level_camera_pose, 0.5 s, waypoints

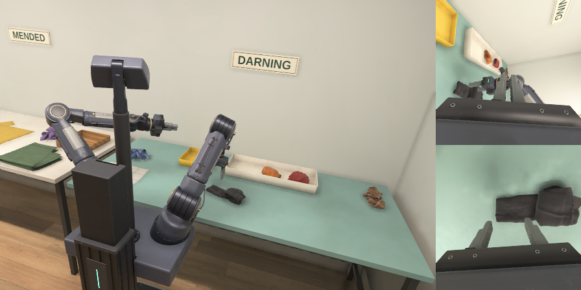R 48 756 1333, -1 100 0, 86 1 -51, 62. L -188 505 1369, 90 18 39, 28 -93 -24, 8. Base. Camera 861, 3 40 92, 100 -8 0
R512689583499600500586501449062 L453626592590518539528407476008 B500500500

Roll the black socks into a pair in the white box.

R511689584500600500586500449062 L453626592590518539528407476009
